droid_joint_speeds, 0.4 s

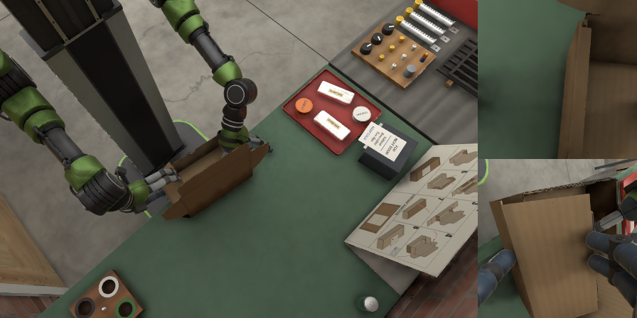R joints -1 -19 105 9 -89 -81, 329 -96 96, 6 75 -66, 16 64 75, 65, tips 0 -47 146, 12 34 146, -12 35 146. L joints -5 -17 88 50 -57 53, 410 120 12, 47 -4 -88, -13 -99 -2, 126, tips 0 85 140, 12 -84 141, -12 -84 141. Torso joints 836. Base. Camera 702 -137 989, -30 24 -92, 69 72 -4

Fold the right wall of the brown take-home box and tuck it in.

[-0.32, -0.02, 0.06, -0.34, 0.02, 0.32, 0.62, 0.000, 0.014, 0.000, 0.000, -0.015, 0.001, 0.000, -0.018, -0.001, 0.00, 0.00, 0.00, 0.00, 0.00, 0.00, 0.00, 0.000, 0.000, 0.000, 0.000, 0.000, 0.000, 0.000, 0.000, 0.000, 0.000, 0.000, 0.000, 0.000]
